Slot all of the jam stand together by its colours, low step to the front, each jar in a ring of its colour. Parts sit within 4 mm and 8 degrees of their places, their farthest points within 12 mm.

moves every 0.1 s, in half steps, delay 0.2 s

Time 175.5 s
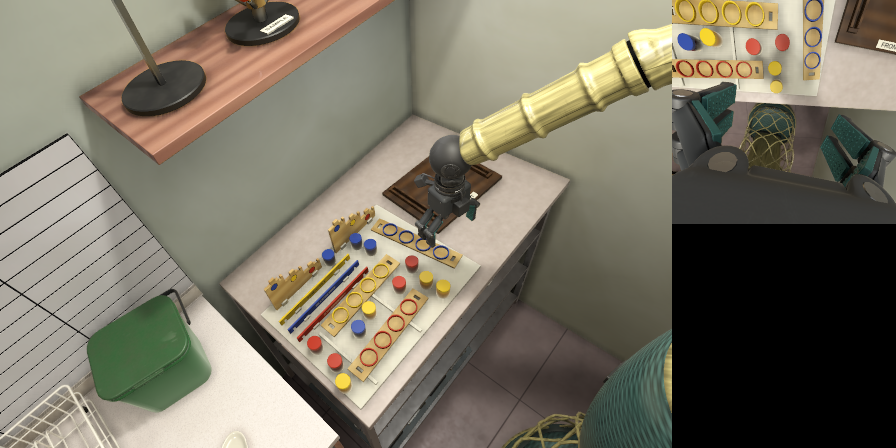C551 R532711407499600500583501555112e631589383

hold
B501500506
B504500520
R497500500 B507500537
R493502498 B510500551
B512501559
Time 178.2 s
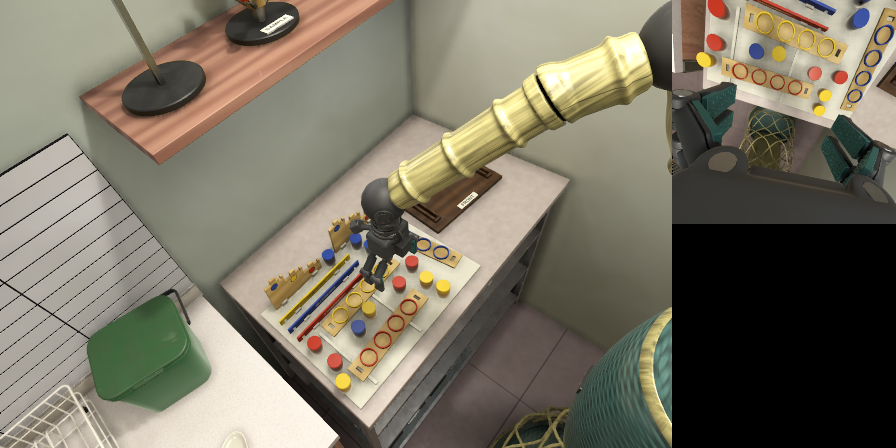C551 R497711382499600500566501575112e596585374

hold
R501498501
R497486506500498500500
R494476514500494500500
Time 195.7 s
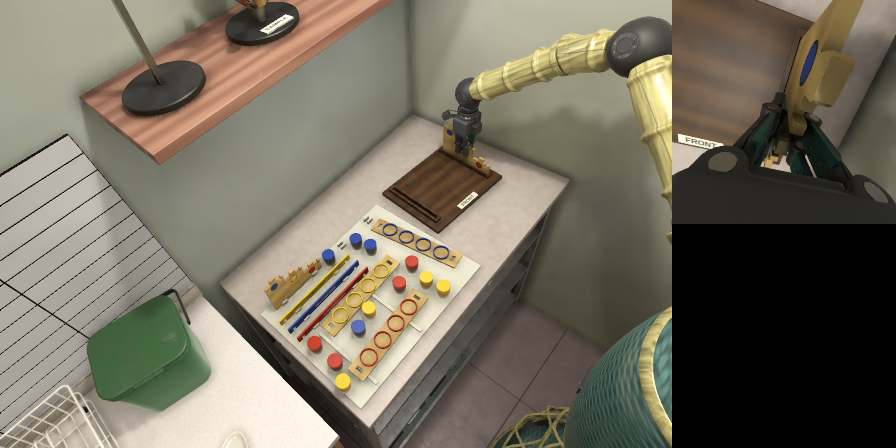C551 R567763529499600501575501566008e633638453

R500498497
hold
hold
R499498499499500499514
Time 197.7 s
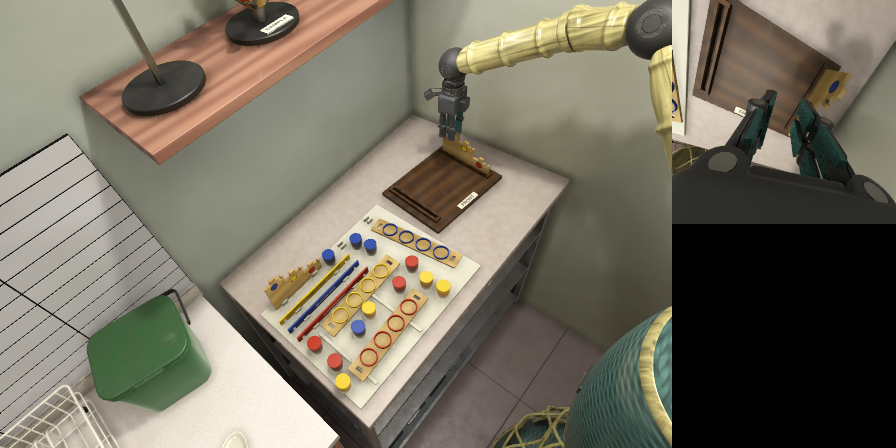C551 R550729515499600500560501580030e631621441

R414496432500472500500e455496486
R414500432500472500500
R416500433499472501500
R416500433499474501500
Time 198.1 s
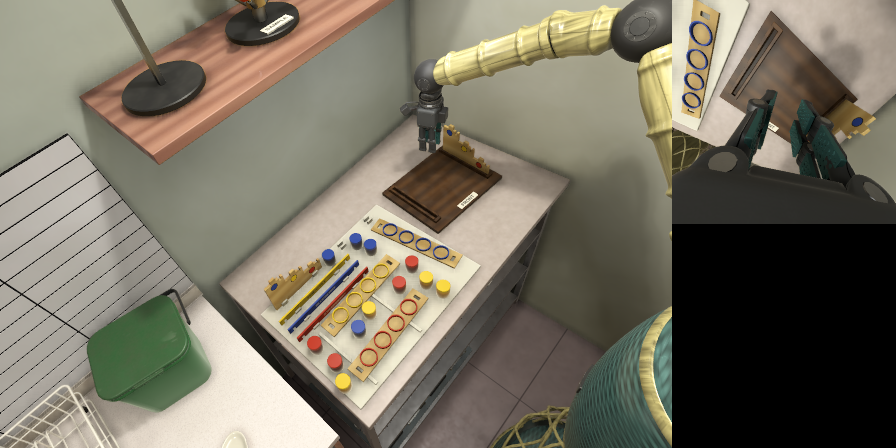C551 R532727500499600500542500591030e622619438

R414500432500474500500
R414502432500472500500e448508487
R416500433500472500500e450512489
R417500435499472501500
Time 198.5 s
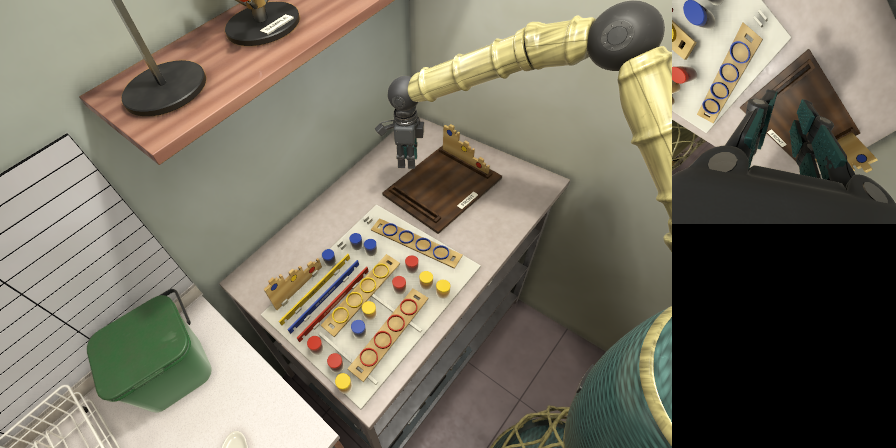C551 R513727485500600500522500598030e610619434

R416502433499474501500
R414502432500474500500
R414502432501472501500
R416500433501472501500e446520482
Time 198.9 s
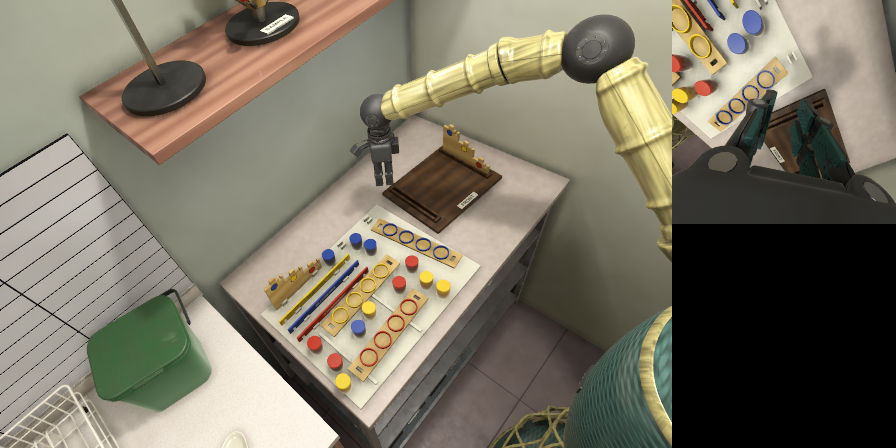C551 R495727471500600500501500600030e597621430

R417500435500474500500
R416502433499474501500
R413502430499472501500
R416500431500472500500
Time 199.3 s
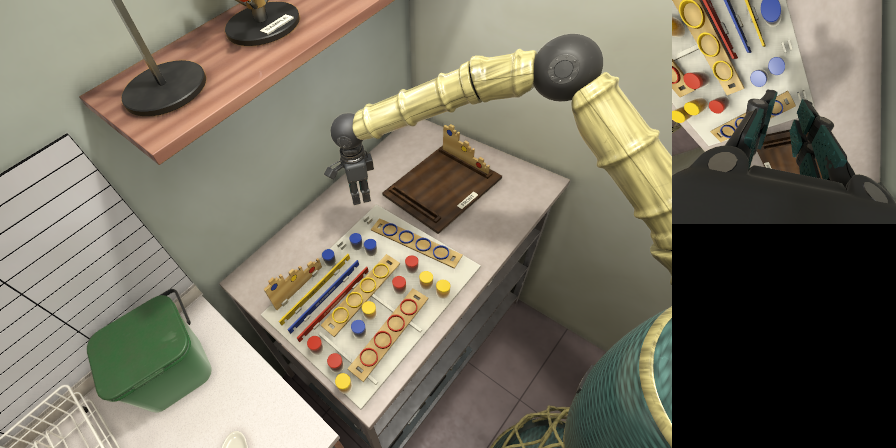C551 R476728456500600500480500598030e584626425

R417502432501474501500
R416502433501474501500
R417502435500472500500e438540470
R416502433500472500500
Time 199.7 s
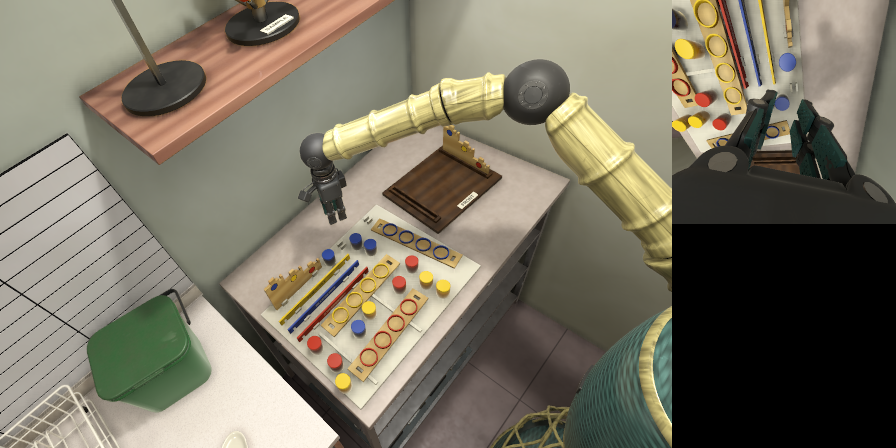C551 R457728440500600500460500592030e569631418

R416502433499472501500
R416506433500474503500
R418512436501474501500
R431522444501478501500
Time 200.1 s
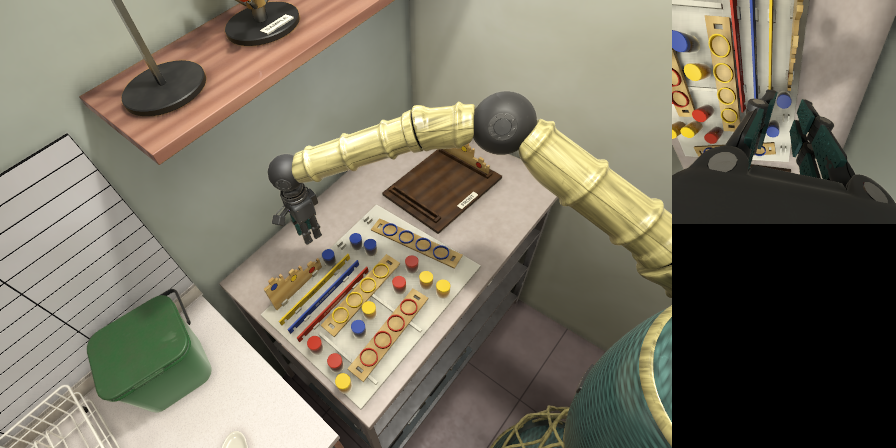C551 R439729426500600500442501581030e554641409

R450534459501484501500
R471536477500490500500
R489530491
R497520500
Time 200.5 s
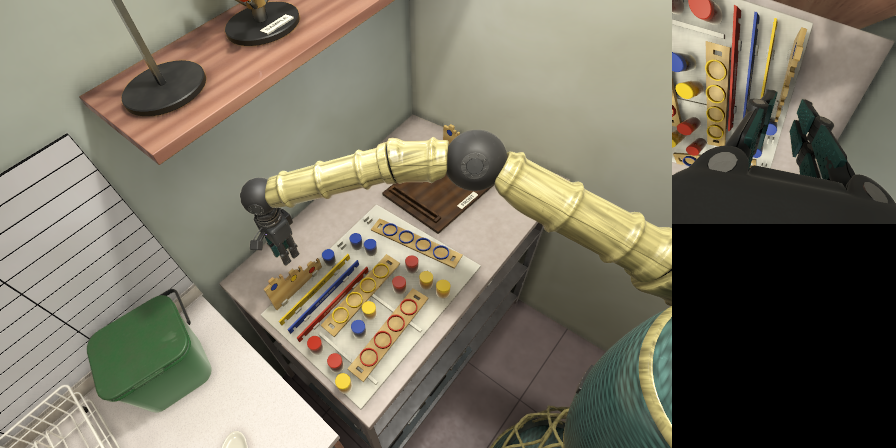C551 R424733413500600500429500571030e542652399

R500510500
hold
hold
hold
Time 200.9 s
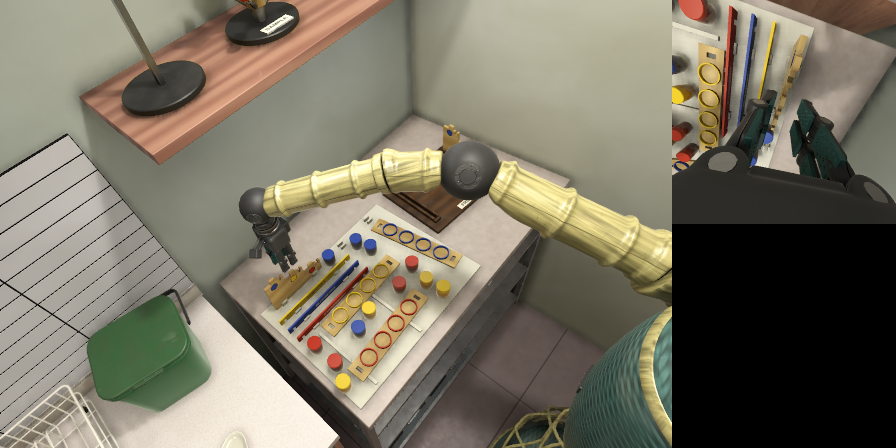C551 R422738412500600500428500569030e540656398

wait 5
R501502501
hold
R503500500
hold
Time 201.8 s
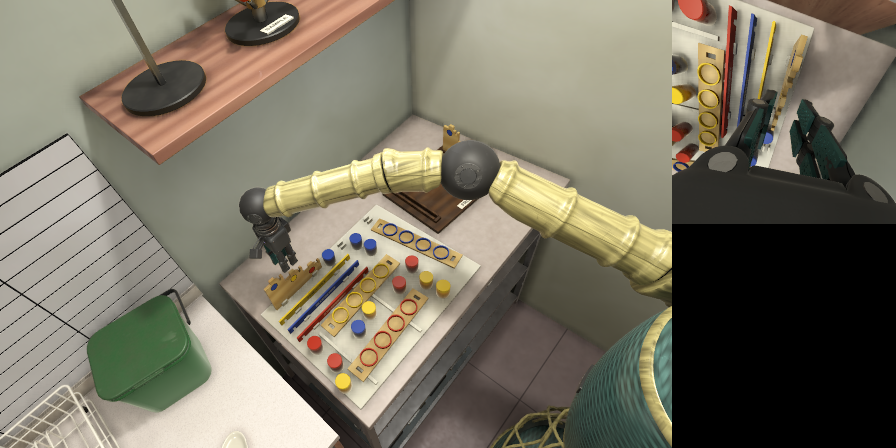C551 R423738413500600500428500569030e540656399

hold
R500512497499498501500
R499526496e501514510
R499550496e495526510
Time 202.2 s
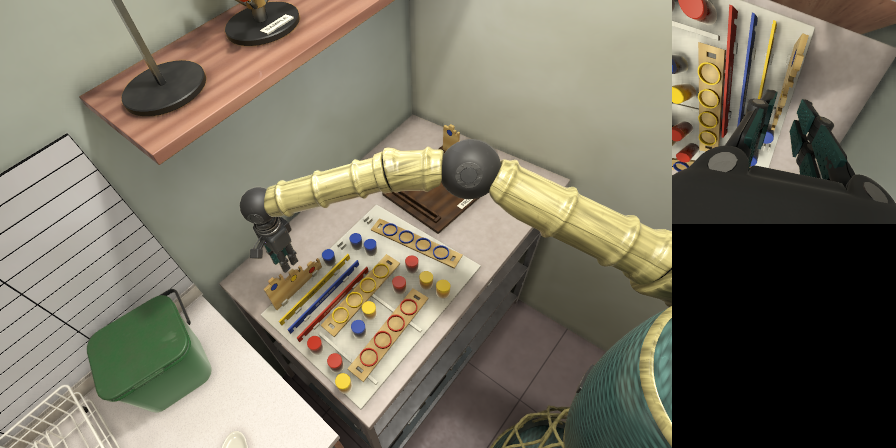C551 R423738413500600500428500569030e540656399

R499568499e494532508
R500574500
R500568500
R501550499
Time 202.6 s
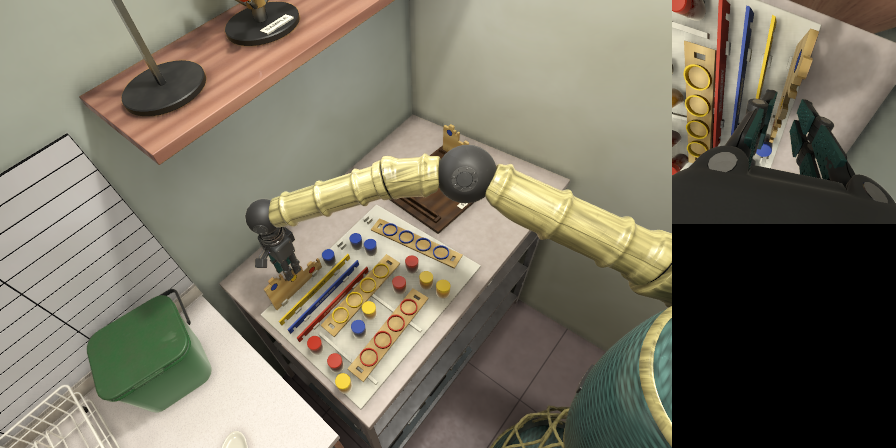C551 R423751412500600499427500569030e539661401

R501532499
R500514500
hold
hold
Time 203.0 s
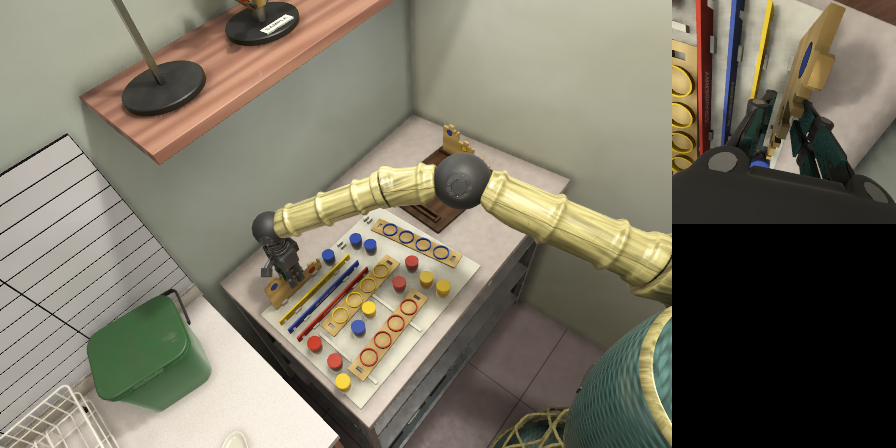C551 R423760412500600499427500569030e537666401

R501498499501500501477
hold
hold
hold
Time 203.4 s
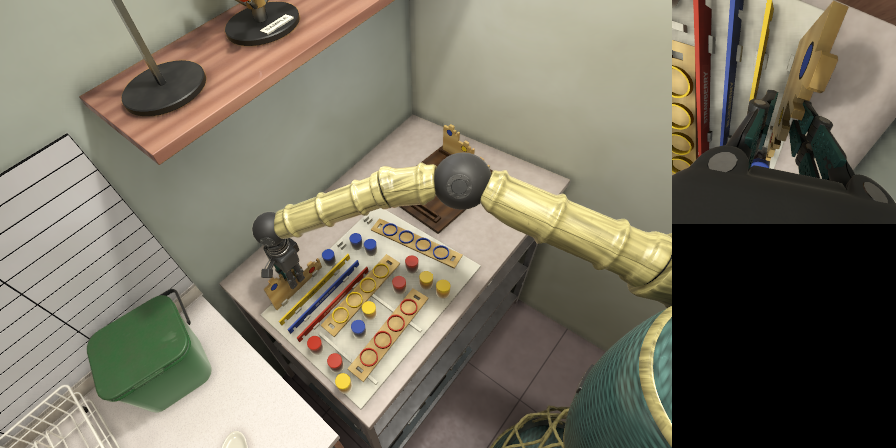C551 R423761412499600500427499569020e538666401

R500496500
R500482500
R501462501500500500497
R508434506500504500504
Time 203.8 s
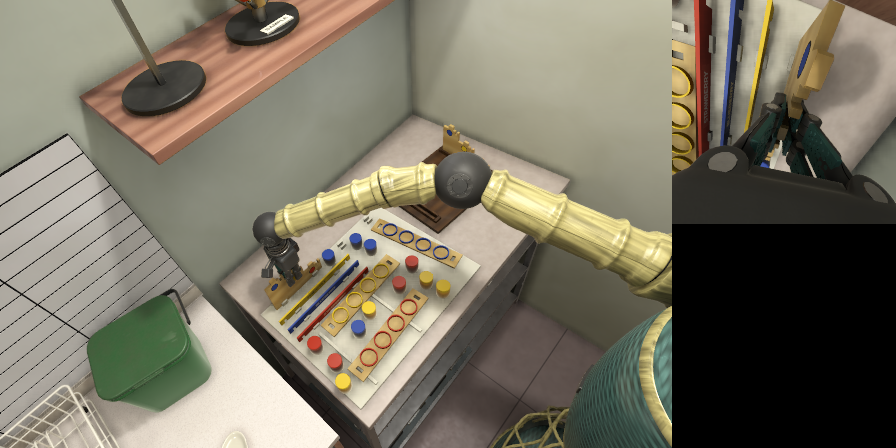C551 R423760412499600500427499569008e538666401

R521416514500510500500
R540420529499520499500
R557438543499532499500e552436534
R567458553500538500500e559440541
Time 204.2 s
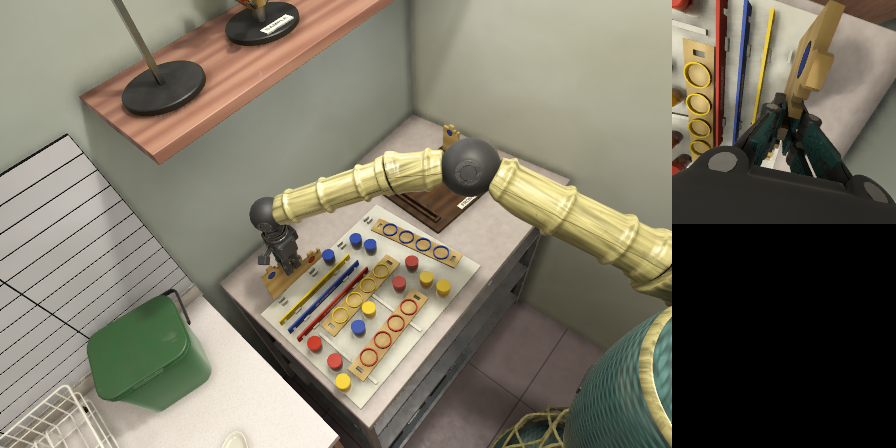C551 R426746414499600500431499573008e541657402

R573472558500538500500e560442537
R575482556499536499500e558450534
R576488555499538499500
R576496558500538500500
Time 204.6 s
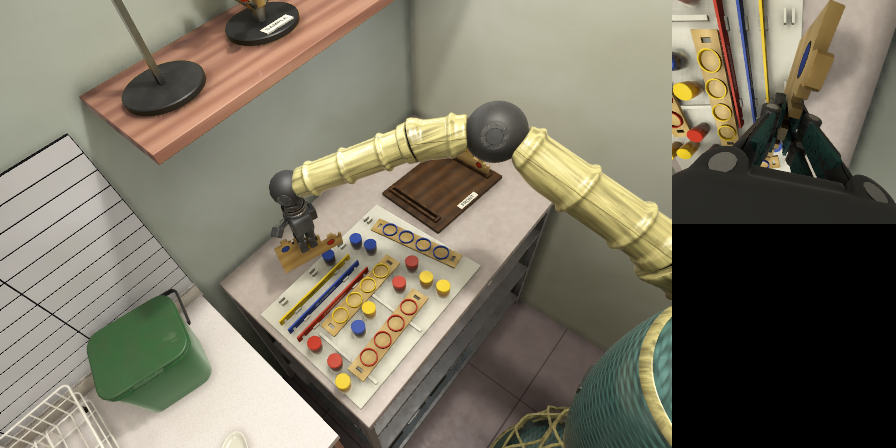C551 R441737426499600500454499589008e553643409

R578502559500536500500
R576504558499536499500
R575504556499538499500
R576506558501538499500e550474522
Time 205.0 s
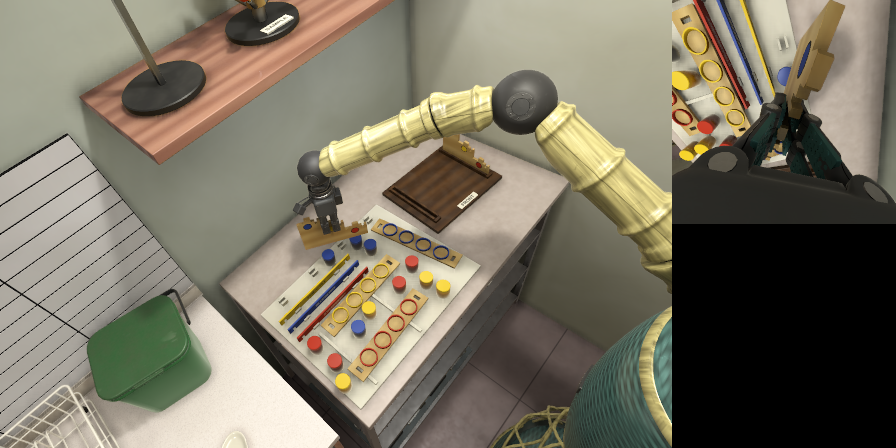C551 R457737439498600500481500598008e566633416

R575506556501536499500
R578506556499536499500
R576506558500538500500
R575508556501538499500
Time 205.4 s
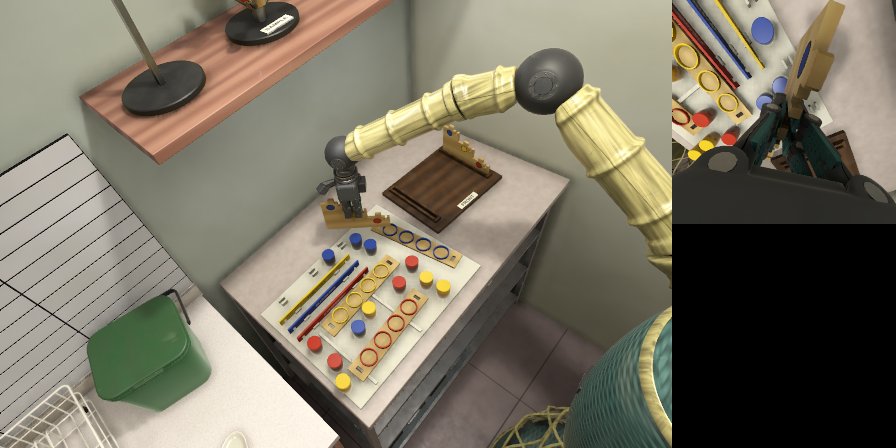C551 R474739452499600500509500600008e577628421

R575506556501538499500
R575506556499536499500e543486518
R576506558500536500500e546488521
R576510558501538499500
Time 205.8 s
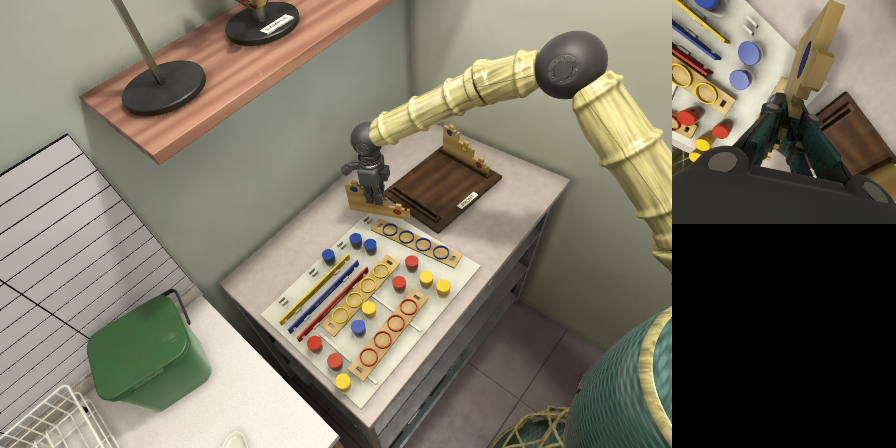C551 R491740465499600500538500593008e586623424

R576512555501538499500
R571514552500536500500
R568520549499534499500
R553530541500526500500
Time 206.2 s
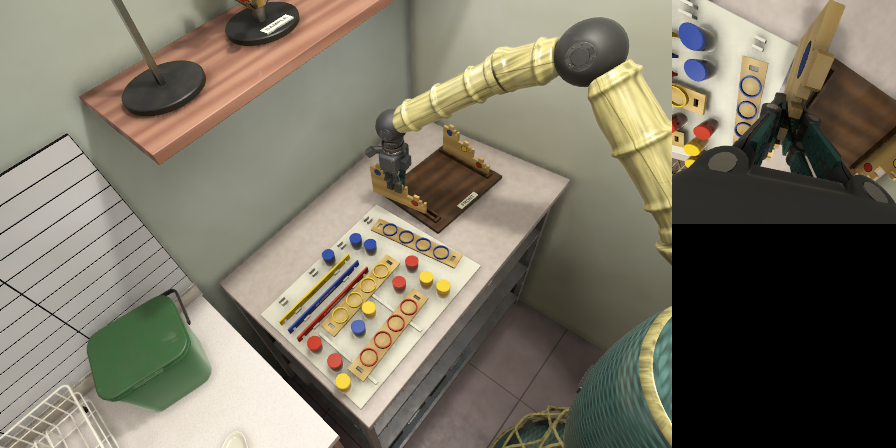C551 R507743478499600500562500578008e595620428

R535536527500518500500
R519534512501510499500
R506524503501504499500
R500514500
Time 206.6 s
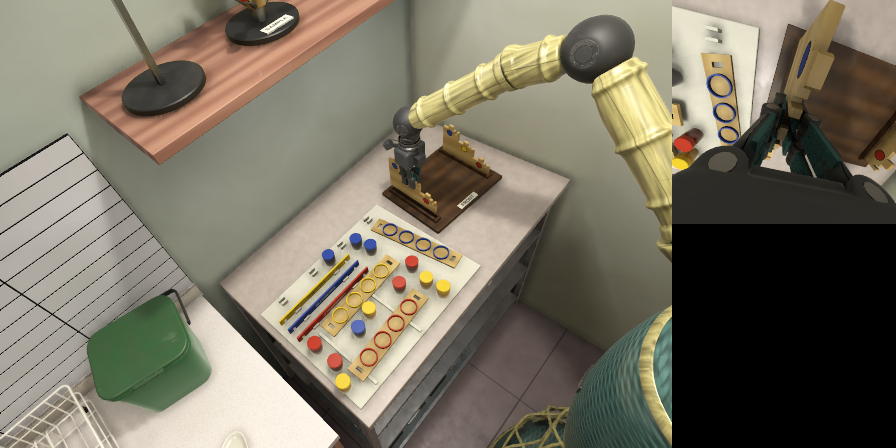C551 R518750486499600500575501566008e600621431

R499506499
hold
hold
hold
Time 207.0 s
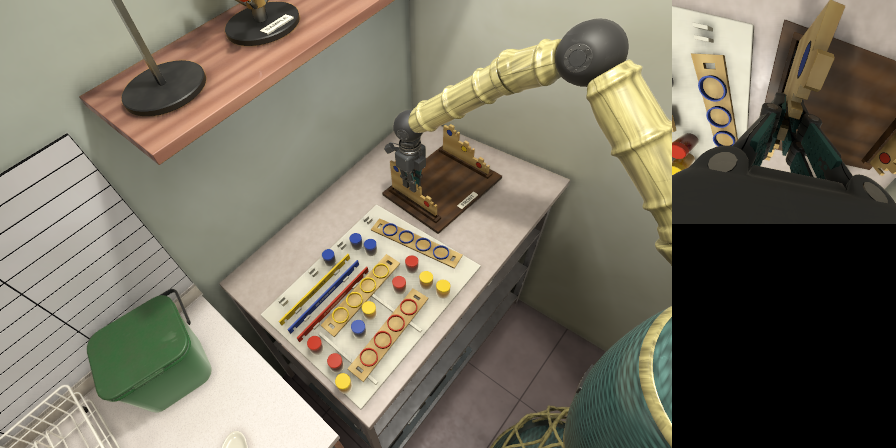C551 R518753486500600500576500565008e598623432

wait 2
R501504499499500501500
R501508499
R500510500500498503500
R499510499e507508510
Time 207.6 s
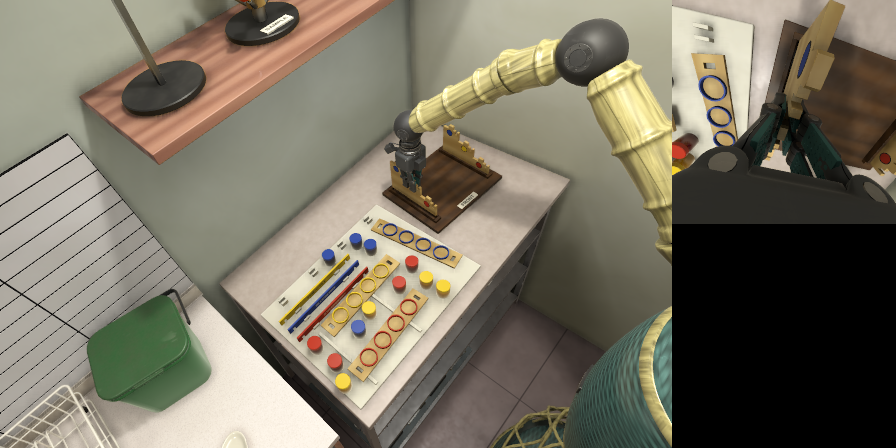C551 R518753486499600500576501565008e598623432

R500512497500500500500
R501514499
R500518500
R501520499
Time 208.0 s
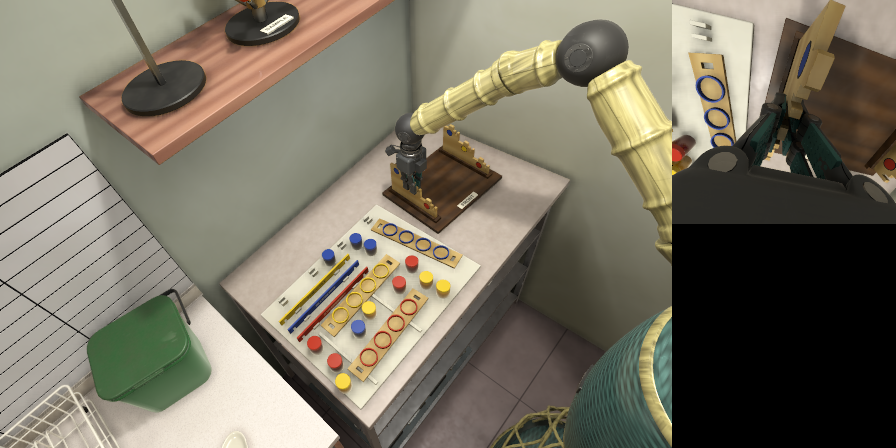C551 R518756486498600499576502566008e599625434

R501520499
R500516500
R499508499
R499502499
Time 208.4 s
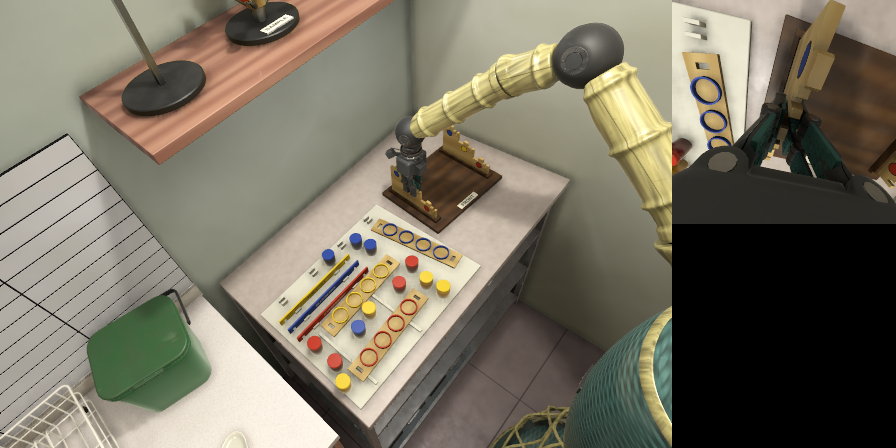C551 R518759486498600499575502566008e598626435

R500500497
hold
hold
R499498499
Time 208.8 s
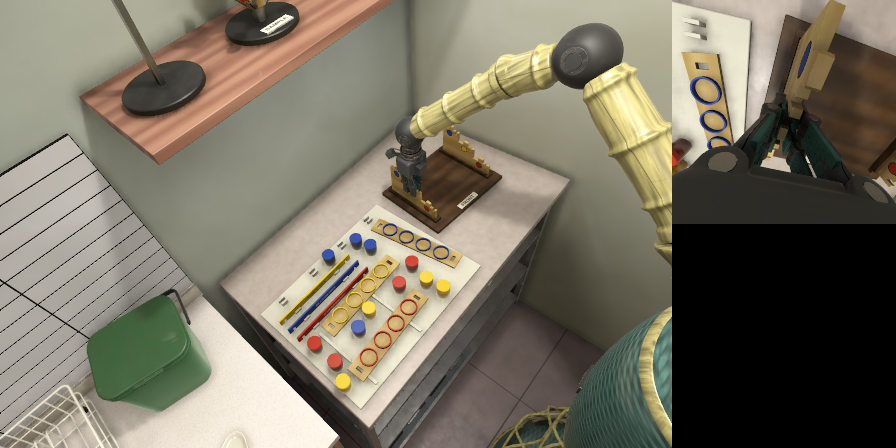C551 R518759486499600500575501566008e598626434

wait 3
R501498499500500500514
hold
hold
R499500499
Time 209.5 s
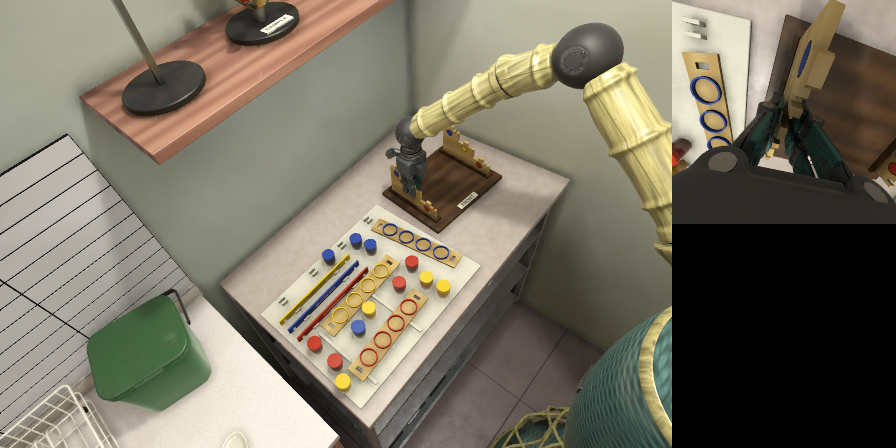C551 R518758486499600500575501566022e598626434

R499494499
R499478499
R499454499
R497424494
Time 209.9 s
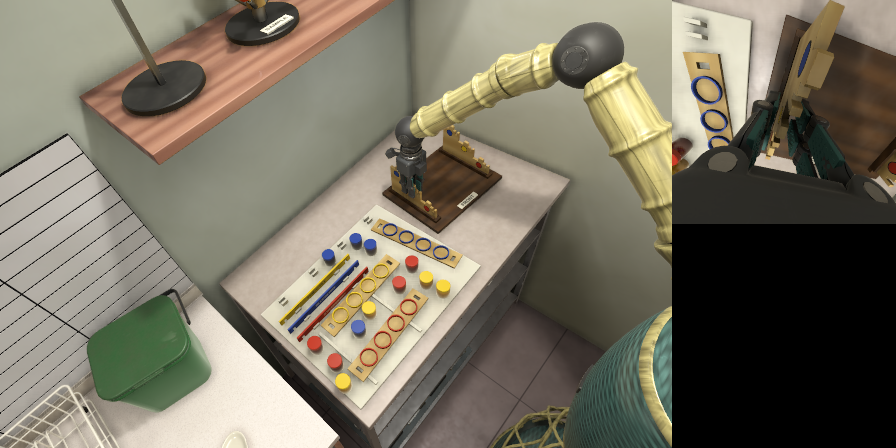C551 R518758486499600500575501566022e598626434

R489410485500506500500
R474414465500518500500
R456434443499528499500e477460448
R446460428500534497500e459468443
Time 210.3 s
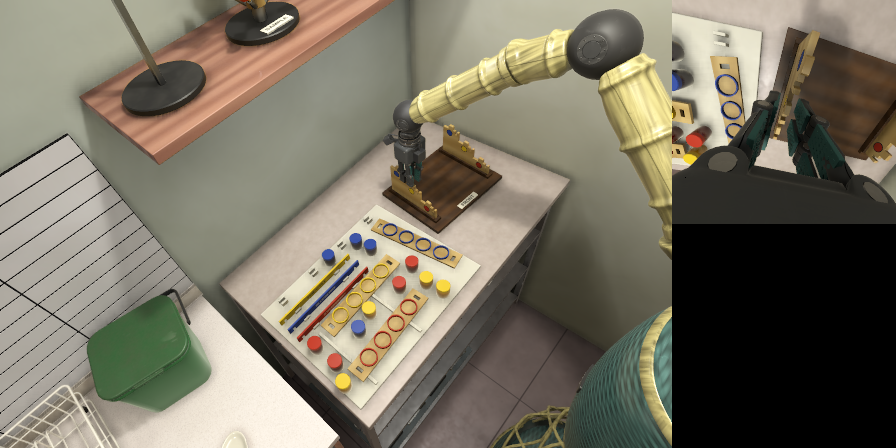C551 R516741484498600500578502563022e601618430

R440484422501538499488
R438498419500538500500
R439506418500538500500
R440512419500536500500
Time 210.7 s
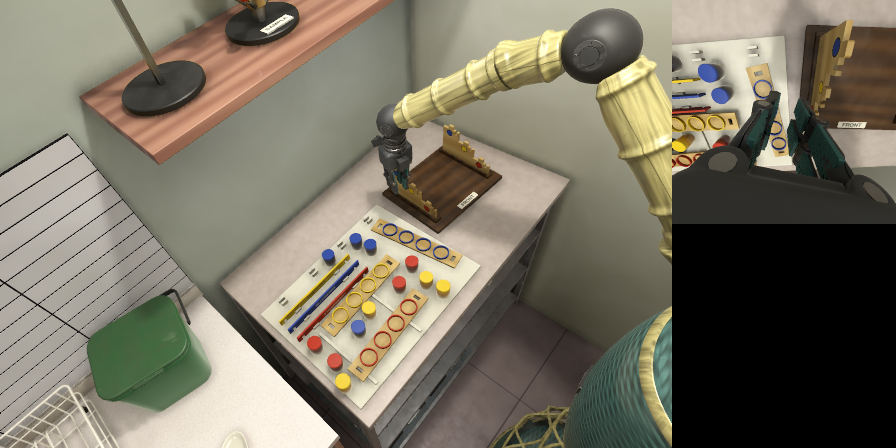C551 R505734468499600500592501540017e593611417

R440518419499536501500
R440522419499538501500
R442522421500538500500
R439522420500536500500e441512440
